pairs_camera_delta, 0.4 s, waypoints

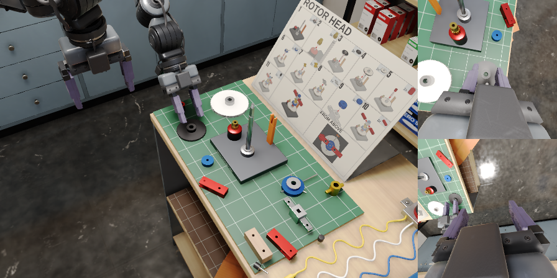R -205 -93 738, 0 66 75, -88 36 -31, 94. L -47 -63 1000, 30 92 24, -88 36 -31, 40. Base. Camera 1619, 0 -66 -75

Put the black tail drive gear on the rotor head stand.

R: position x=+0 y=+0 z=+0 | L: position x=-1 y=+25 z=+26 rotation rx=-0.5 ry=+0.0 rz=+0.0
